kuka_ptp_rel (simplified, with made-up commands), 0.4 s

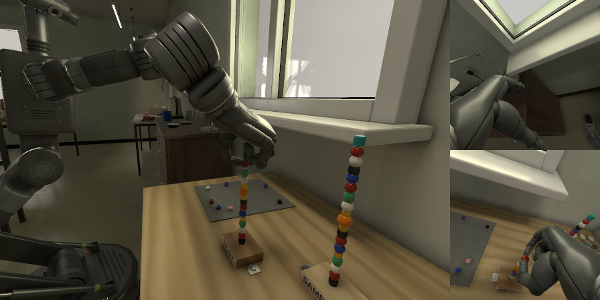R joints 111 48 93 65 -66 -88 -73, 272 -768 190, 19 26 -95, 81 -59 0, 3, tips 17 33 107, 18 58 108, 7 44 66, -10 42 59, -21 41 54. L joints 116 3 -80 82 73 -97 77, 496 -86 363, 0 0 -100, -100 0 0, 96, tips 15 12 123, 21 -106 124, 4 -106 125, -13 -107 122, -28 -104 102. Torso joints 242. Camera -2 -1010 315, 65 72 -25, 74 -67 2

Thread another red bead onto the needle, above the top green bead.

R: PTP_REL {A1 0.07, A2 2.93, A3 -0.55, A4 -2.43, A5 0.05, A6 -0.71, A7 -0.22}
R: GRIP(4.4)
R: SET_thumb({thumb_x 0.0, thumb_y -2.7, thumb_z 0.9})
R: SET_index({index_x -0.6, index_y 5.2, index_z 2.0})
L: PTP_REL {A1 0.04, A2 -0.05, A3 0.01, A4 0.01, A5 0.01, A6 -0.04, A7 0.05}
